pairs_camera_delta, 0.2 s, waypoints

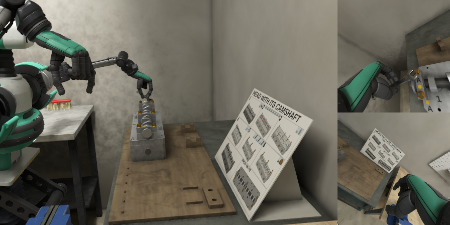R -216 -56 732, 5 97 26, 100 -6 5, 30, tips 15 16 125, 15 78 126, 6 44 74, -10 40 66, -22 39 59. L -119 -85 1600, 2 94 34, -86 19 -48, 8, tips 14 -35 124, 24 -57 124, 6 -58 124, -10 -43 56, -22 -42 51. Base. Camera 1341, -5 -97 -26

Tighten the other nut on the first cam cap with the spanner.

R: position x=+1 y=+0 z=+0 rotation rx=-0.1 ry=+0.3 rz=+0.0 grip=+1 thumb thumb_x=+0 thumb_y=+0 thumb_z=+0 middle middle_x=+0 middle_y=+0 middle_z=+0 ring ring_x=+0 ring_y=+0 ring_z=+0 little little_x=+0 little_y=+0 little_z=+0 | L: position x=+14 y=-2 z=+5 rotation rx=+1.0 ry=+12.1 rz=+3.1 grip=-8 thumb thumb_x=+3 thumb_y=-23 thumb_z=-8 index index_x=-2 index_y=+9 index_z=-4 middle middle_x=-1 middle_y=+11 middle_z=-6 ring ring_x=+0 ring_y=+1 ring_z=+0 little little_x=+0 little_y=+0 little_z=+0 | base forward=+0 left=+1 turn_left=+0.0
